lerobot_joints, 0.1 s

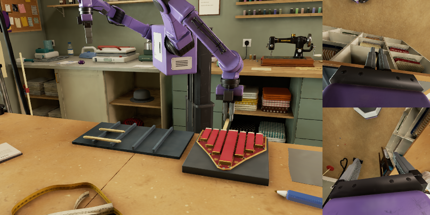R joints 119 5 90 66 69 130 -162, 487 41 314, 0 0 -100, 0 100 0, 94. L joints 147 36 -97 123 73 -51 -79, -12 585 38, 0 0 -100, -84 54 0, 11. Torso joints 779. Camera 455 1491 408, -21 -93 -31, -97 23 -3
{"right_j1.pos": 118.7, "right_j2.pos": 4.6, "right_j3.pos": 90.0, "right_j4.pos": 66.3, "right_j5.pos": 69.1, "right_j6.pos": 129.5, "right_j7.pos": -161.9, "right_grip.pos": 100, "left_j1.pos": 147.4, "left_j2.pos": 36.2, "left_j3.pos": -97.4, "left_j4.pos": 123.1, "left_j5.pos": 73.4, "left_j6.pos": -50.6, "left_j7.pos": -79.0, "left_grip.pos": 12, "t1.pos": 779.1}

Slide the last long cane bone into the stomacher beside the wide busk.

{"right_j1.pos": 118.6, "right_j2.pos": 4.6, "right_j3.pos": 90.0, "right_j4.pos": 66.4, "right_j5.pos": 69.1, "right_j6.pos": 129.5, "right_j7.pos": -161.9, "right_grip.pos": 100, "left_j1.pos": 144.2, "left_j2.pos": 37.7, "left_j3.pos": -92.3, "left_j4.pos": 114.4, "left_j5.pos": 71.3, "left_j6.pos": -53.6, "left_j7.pos": -68.2, "left_grip.pos": 0, "t1.pos": 779.5}
